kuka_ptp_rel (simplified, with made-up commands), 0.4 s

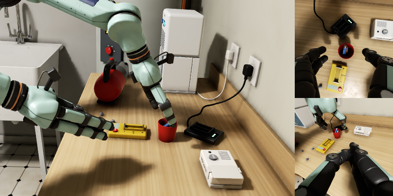R joints -54 59 7 78 118 -1 -39, 476 532 125, 30 83 -48, 91 -40 -11, 0, tips 0 22 172, 15 27 192, -15 25 191. L joints 78 20 48 84 -67 59 114, 498 770 94, 25 38 -89, 83 -56 0, 107, tips 0 67 177, 15 -62 178, -15 -63 178. Torso joints 417. Camera 982 137 460, -61 70 -38, 73 68 6

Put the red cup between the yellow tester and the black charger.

R: PTP_REL {A1 0.05, A2 0.04, A3 0.10, A4 -0.06, A5 -0.01, A6 -0.09, A7 -0.01}
L: PTP_REL {A1 4.87, A2 -8.49, A3 2.23, A4 3.18, A5 9.24, A6 2.86, A7 -6.57}
L: GRIP(105.9)
L: SET_thumb({thumb_x 0.0, thumb_y -1.3, thumb_z 0.0})
